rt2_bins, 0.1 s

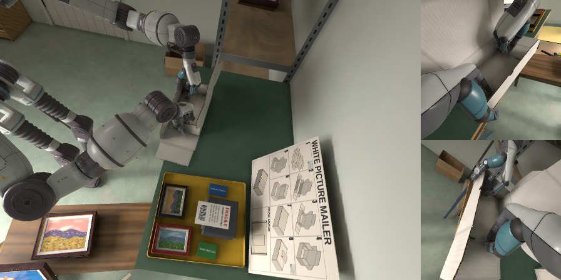R 739 -31 882, 22 -12 -97, 40 91 -3, 1, tips 19 38 153, 26 62 152, 9 57 78. L 686 165 879, -33 -10 -94, -79 57 22, 30, tips 21 -22 153, 22 -89 154, 8 -54 92. Base. Camera 818 -557 1692, 4 51 -86, 98 13 12

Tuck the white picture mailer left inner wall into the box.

0 126 124 134 133 132 121 222 128 125 128 127 132 128 128 126 130 128 128 128 128 128 128 159 128 128 128 128 127 128 128 128 128 128 128 128
